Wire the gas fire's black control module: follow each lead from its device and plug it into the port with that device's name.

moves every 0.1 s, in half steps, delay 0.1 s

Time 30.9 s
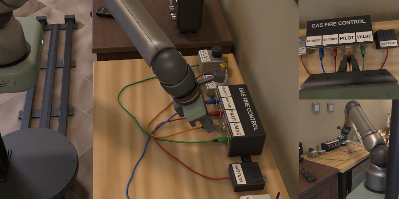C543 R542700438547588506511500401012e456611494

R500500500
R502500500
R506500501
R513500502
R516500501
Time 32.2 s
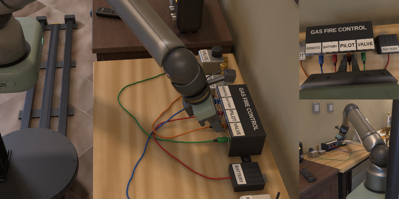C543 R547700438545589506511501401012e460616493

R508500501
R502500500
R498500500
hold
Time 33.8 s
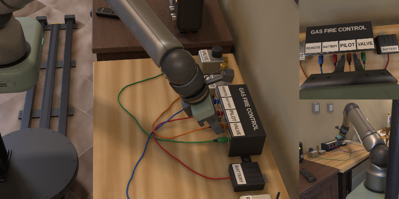C543 R546698438548588505511500401026e458613494

R467450496
R454442494500500500540
R440442492500500500540
R433450492500500500540
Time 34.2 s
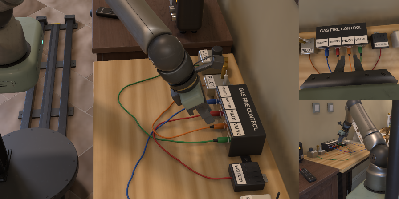C543 R537687437548588505511500401056e451603496

R438460493500500500524
R448468493
R463478496
R475488498
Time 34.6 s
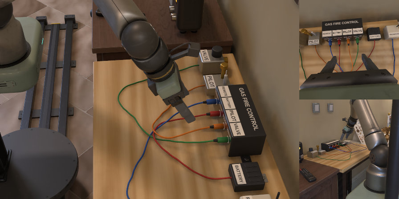C543 R525679436548588505511500401080e443596498

R487494498
hold
hold
hold
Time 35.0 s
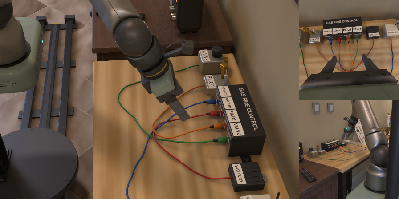C543 R524679436548588505511500401080e442595498

hold
hold
hold
hold
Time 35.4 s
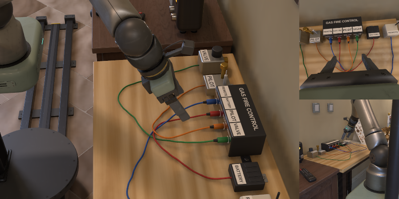C543 R524679436548588505511500401080e442595498

hold
hold
hold
hold
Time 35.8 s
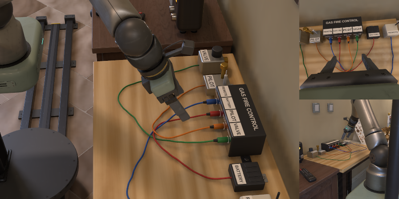C543 R524679436548588505511500401080e442595498

done
